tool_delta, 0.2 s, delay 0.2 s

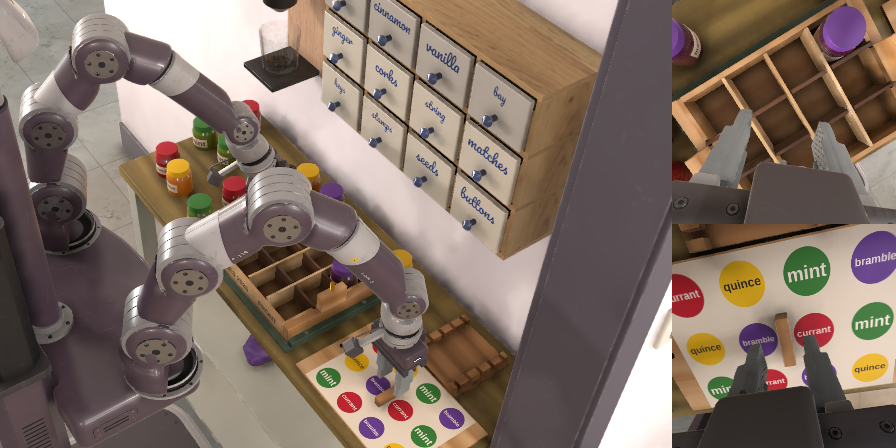R 154 1298 960, 0 100 1, 59 1 -81, 36. L -46 1220 1282, 37 93 -3, -10 0 -100, 58. Base. Camera 1357, 3 70 72, 100 -4 0

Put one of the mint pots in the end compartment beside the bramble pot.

R500500500500500500500 L407455469502483494500 B500500500
